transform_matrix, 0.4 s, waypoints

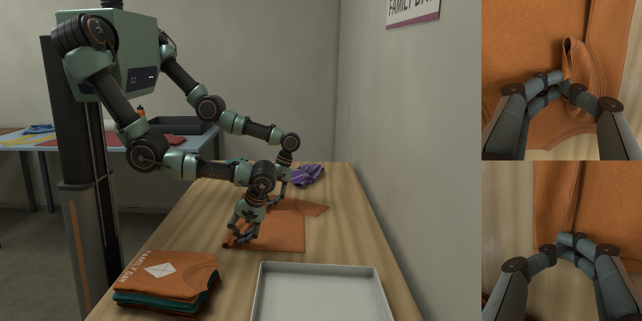R 439 -131 30, -34 25 -91, 94 9 -33, 0, tips 0 -2 142, 12 2 144, -12 5 145. L 504 157 30, -33 -12 -93, -94 5 33, 0, tips 0 5 143, 12 -6 146, -12 -6 146. Base. Camera 608 -1136 565, -15 95 -28, 99 15 -3
right matrix: 0.000 0.941 -0.339 0.439 0.964 0.090 0.252 -0.131 0.268 -0.327 -0.906 0.030; gripper: 0.000; thumb: 0.000 -0.002 0.142; index: 0.012 0.002 0.144; middle: -0.012 0.005 0.145
left matrix: -0.006 -0.943 -0.334 0.504 -0.991 0.050 -0.124 0.157 0.133 0.330 -0.934 0.030; gripper: 0.000; thumb: 0.000 0.005 0.143; index: 0.012 -0.006 0.146; middle: -0.012 -0.006 0.146
base: 0.000 0.000 0.000

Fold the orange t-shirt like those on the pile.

right matrix: 0.000 0.941 -0.338 0.444 0.966 0.088 0.244 -0.131 0.259 -0.326 -0.909 0.029; thumb: 0.000 0.002 0.140; index: 0.012 0.000 0.143; middle: -0.012 -0.002 0.142
left matrix: -0.004 -0.955 -0.296 0.520 -0.992 0.040 -0.116 0.157 0.122 0.294 -0.948 0.028; gripper: 0.001; thumb: 0.000 -0.002 0.140; index: 0.012 0.001 0.143; middle: -0.012 0.001 0.143
